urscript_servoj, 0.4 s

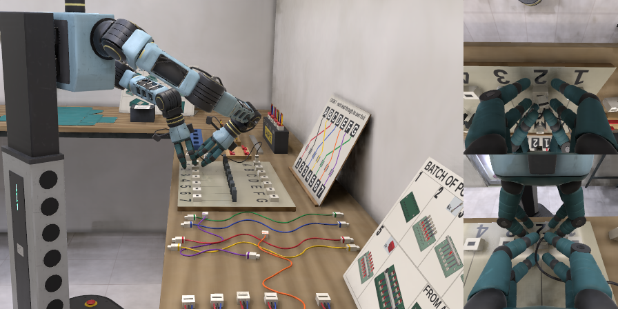R joints 46 45 -65 72 103 -96 -32, 381 -223 53, -55 45 -70, 63 78 0, 6, tips 19 -10 131, 19 13 132, -19 10 131, -19 -10 131. L joints 59 -13 -99 76 44 -71 -31, 351 -197 44, 25 -20 -95, 63 78 0, 30, tips 18 23 131, 19 -23 131, -19 -22 131, -19 23 131. Torso joints 760. Base. Camera -784 -1591 509, 67 70 -24, 73 -69 3
servoj([0.7956, 0.7919, -1.1343, 1.2502, 1.8037, -1.6709, -0.5546]) # right
rq_move(241) # right
set_thumb([0.019, -0.010, 0.131]) # right
set_index([0.019, 0.013, 0.132]) # right
set_middle([-0.019, 0.010, 0.131]) # right
set_ring([-0.019, -0.010, 0.131]) # right
servoj([1.0239, -0.2273, -1.7333, 1.3271, 0.7760, -1.2461, -0.5447]) # left
rq_move(188) # left
set_thumb([0.018, 0.023, 0.131]) # left
set_index([0.019, -0.023, 0.131]) # left
set_middle([-0.019, -0.022, 0.131]) # left
set_ring([-0.019, 0.023, 0.131]) # left
set_torso([0.760])
set_base([0.000, 0.000, 0.0000])

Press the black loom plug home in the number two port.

servoj([0.7916, 0.7925, -1.1406, 1.2504, 1.7912, -1.6643, -0.5550]) # right
rq_move(255) # right
set_index([0.019, 0.002, 0.129]) # right
set_middle([-0.019, 0.009, 0.131]) # right
set_ring([-0.019, -0.009, 0.131]) # right
servoj([1.0224, -0.2340, -1.7333, 1.3139, 0.7775, -1.2424, -0.5499]) # left
rq_move(187) # left
set_middle([-0.019, -0.023, 0.131]) # left
set_base([0.000, 0.000, -0.0001])
